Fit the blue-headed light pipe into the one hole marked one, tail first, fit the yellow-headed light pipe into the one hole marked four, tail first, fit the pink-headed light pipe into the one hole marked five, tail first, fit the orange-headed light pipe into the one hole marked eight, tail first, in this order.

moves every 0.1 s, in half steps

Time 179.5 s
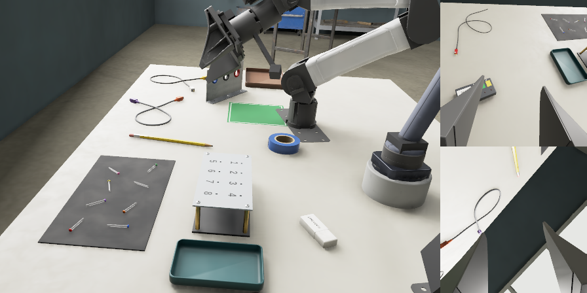C527 R491561457418553478483441421075 L512563293425552540544494589075

L500500500500500500460
L500506504494508496460
L500516510484522490460
L494526518468542485478
L484532524454564483500
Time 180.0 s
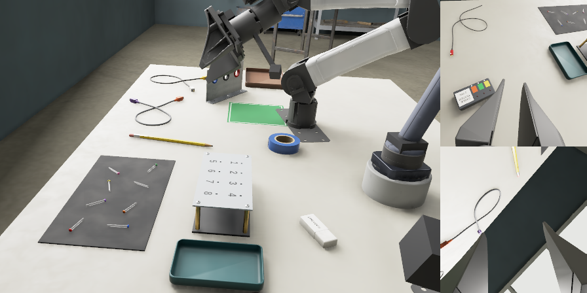C527 R491561457418553478483441421075 L511564295431557544553498585024

L471536533440588483500
L455540541430608485500
L443544551424626489500
L435546557420638496500
L433548567420646500500
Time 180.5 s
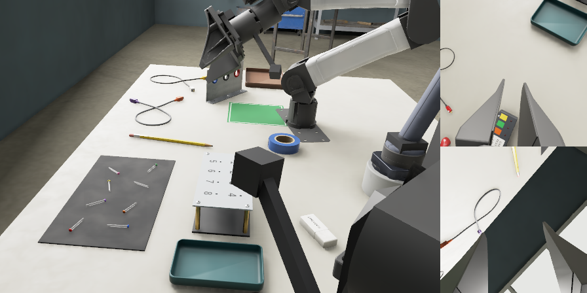C527 R491561457418553478483441421075 L498569304467579552594521528024

L433550573420650502500
L436548585422654505500
L436546595424656507500
L440544611426654509500
L442540625430652513500
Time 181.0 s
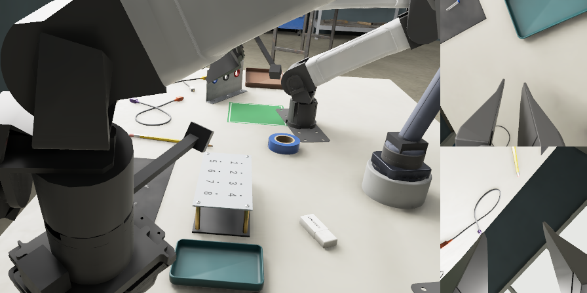C527 R491561457418553478483441421075 L481575326495596528571523433024

L449536637436642515500
L459530643444628515500
L470526629454606515500
L482522610464582513500
L487522574474558510500
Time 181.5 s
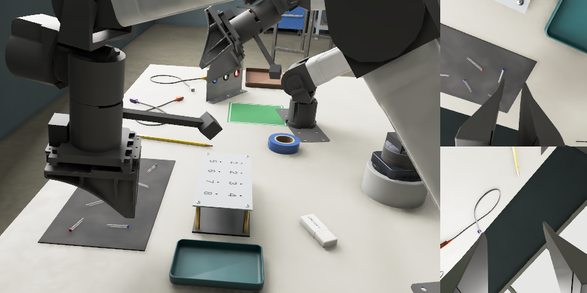C527 R491561457418553478483441421075 L473578355493600506510507401024

L483522538482534508500
L486526506
L496534488488508498500
L502532486490504496500
L504530488
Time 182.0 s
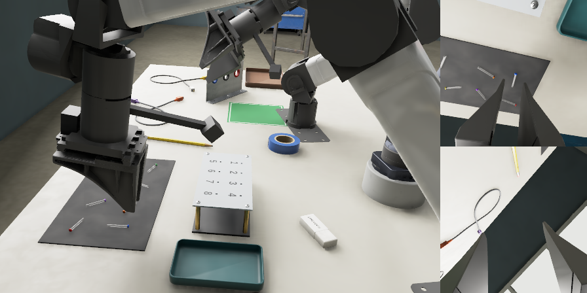C527 R491561457418553478483441421075 L472580360490599501496500400024

L504530490494504494500
hold
L502526492496502496489
L502524492496502494500
L502524492496500494500
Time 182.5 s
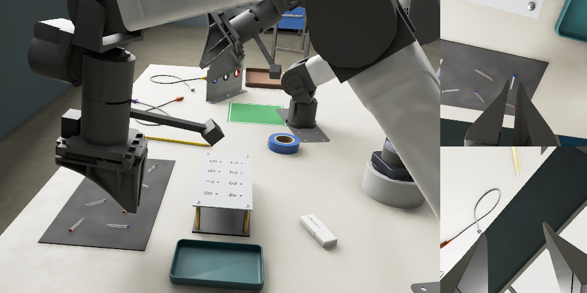C527 R491561457418553478483441421075 L472581360491600500496499400013

L498528492496498492500
L494534492
L486538494
L476538496498498498500
L478540496
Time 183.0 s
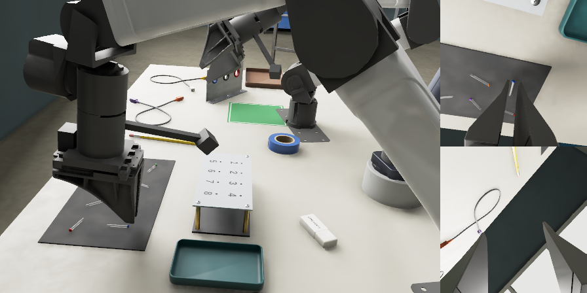C527 R491561457418553478483441421075 L471585360494600499497498400013

L492544494498498498500
L500546492498498496500
L506546492498498494500
L510542490
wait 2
L504524494498500496500
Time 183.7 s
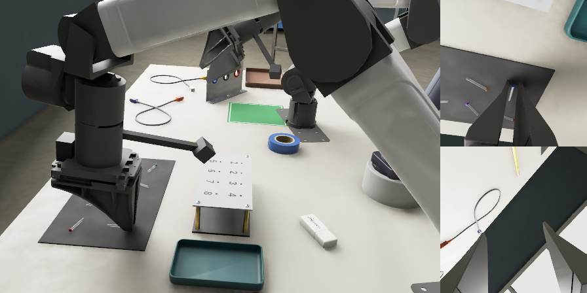C527 R491561457418553478483441421075 L471588360494600499497499400013

L502514498498500498495
L502512498
hold
hold
L502512494498500498494
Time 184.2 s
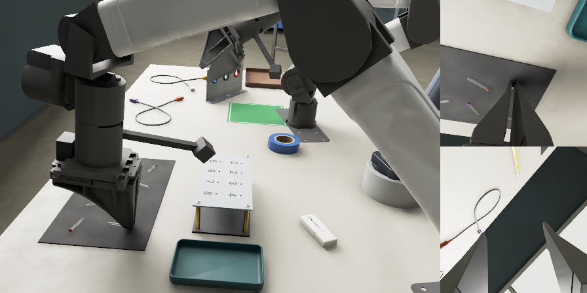C527 R491561457418553478483441421075 L471588360494600499497499400006

hold
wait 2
L502484498498472500500
L502458502500442502500
L496448506500406504500
L488442508500376506500
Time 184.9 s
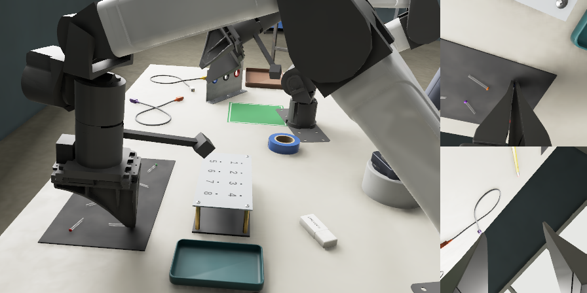C527 R491561457418553478483441421075 L471588360495600498512499401003

L478446504498358508500
L472456499496352508500
L472468491496366506500
L472478487496386506500
L474488489498418508500
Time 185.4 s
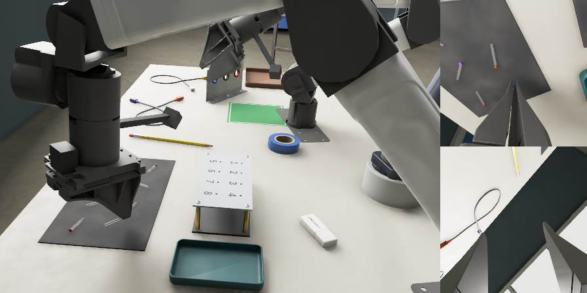C527 R491561457418553478483441421075 L469585361498600493575497434003

L476496492498446508500
L484510496498468506500
L488524496498480502500
L494534494496488500500
L498544492496492498500
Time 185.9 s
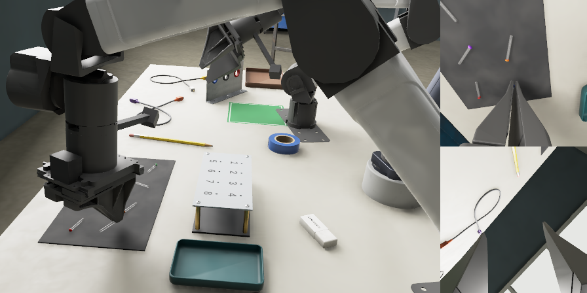C527 R491561457418553478483441421075 L467586360498600492587498451003

L504546492496494496500
L506546490496496494500
L504538492
hold
hold
L502534492496496496521
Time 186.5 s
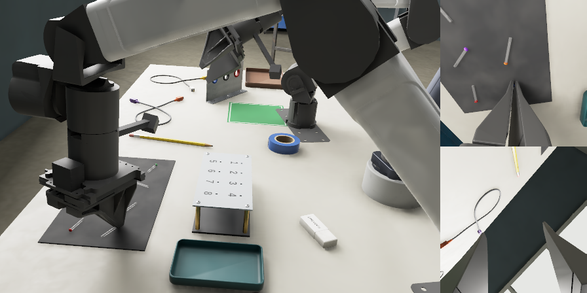C527 R491561457418553478483441421075 L467588360499600492588497452003

hold
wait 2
L518514486492504490500
L522476484492516494500
L526454482490534496500
L526442478486556496500
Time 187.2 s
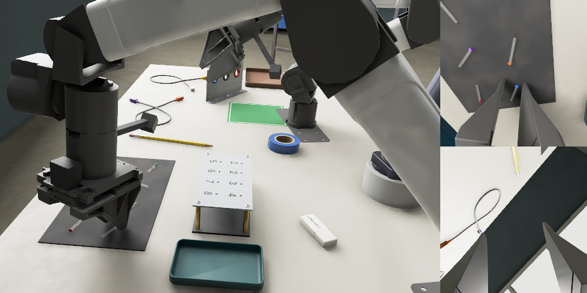C527 R491561457418553478483441421075 L467588360498600492586498450024

L526452476484578496500
L529482471480602488500
L539506467476626480500
L543512461469644473500
L535510457467658469500
